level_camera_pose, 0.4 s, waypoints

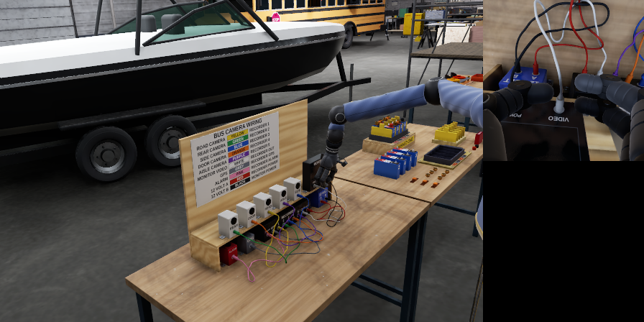R 373 838 1867, -13 98 12, -65 1 -76, 24, tips 0 -23 159, 15 22 160, -15 25 161. Base. Camera 1012, -2 35 94, 100 5 0
R593710717487598512435501424024t500500500i500500500m500500500 B500500500

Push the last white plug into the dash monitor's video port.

R610702702487598511435500424022t500500501m500497499
